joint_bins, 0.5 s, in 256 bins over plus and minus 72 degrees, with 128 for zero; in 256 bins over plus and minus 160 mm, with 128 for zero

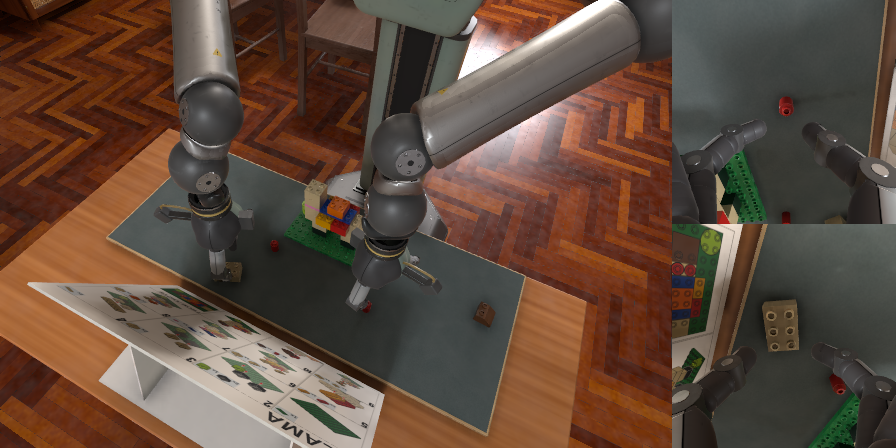R joints 97 3 -126 56 -62 25 -59, 659 -83 65, 1 1 -100, -90 -44 -1, 45, tips 0 -32 145, 23 102 129, 0 30 147, -23 100 131. L joints 103 22 -126 82 -60 16 -43, 603 171 75, 0 -1 -100, 97 -23 0, 29, tips 0 24 145, 23 -99 132, 0 -22 146, -23 -102 129. Torso joints 673. Base. Camera 922 233 688, -55 -23 -80, -45 89 5

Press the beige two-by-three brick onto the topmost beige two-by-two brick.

128 128 128 128 128 128 128 90 128 128 128 128 128 128 128 128 128 128 128 128 127 128 127 127 129 127 127 60 128 128 128 128 128 128 128 128 128 128 128 128 128 128 128 128
